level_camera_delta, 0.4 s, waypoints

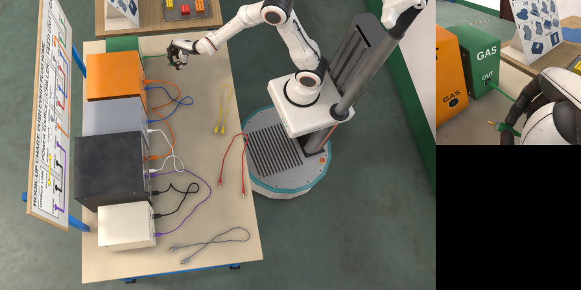R -187 1585 1081, -41 88 -26, -53 1 85, 0, tips 25 51 155, 26 79 157, 10 64 89, -14 61 79, -31 60 72. Base. Camera 1683, 2 93 38, 100 -3 0

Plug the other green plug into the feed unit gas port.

R434547480502549498500t503518491i504481489m500500500r500500500l501500500 B500500500
